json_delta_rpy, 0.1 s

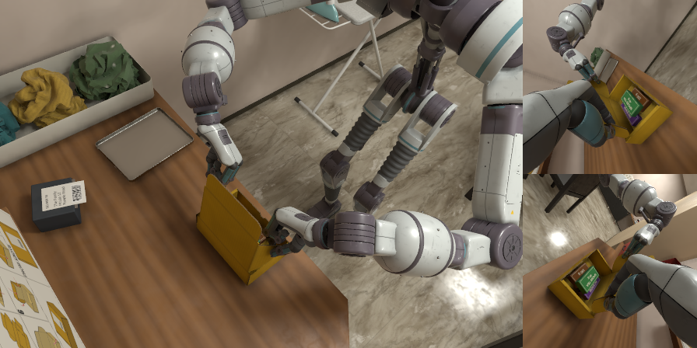R 733 -85 958, 44 10 -89, -14 99 5, 0, tips 22 49 152, 27 66 154, 9 55 80. L 730 152 960, 44 -9 -89, 8 99 -6, 0, tips 19 -46 152, 26 -62 153, 9 -56 78. Base. Camera 1103 406 1895, -43 -38 -82, -76 64 10

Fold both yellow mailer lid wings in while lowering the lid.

{"right": {"position": {"x": -0.9, "y": 4.3, "z": -1.0}, "rotation": {"roll": 1.7, "pitch": 0.0, "yaw": -3.6}}, "left": {"position": {"x": -0.5, "y": -4.1, "z": -0.6}, "rotation": {"roll": -1.8, "pitch": -0.2, "yaw": 3.2}}}
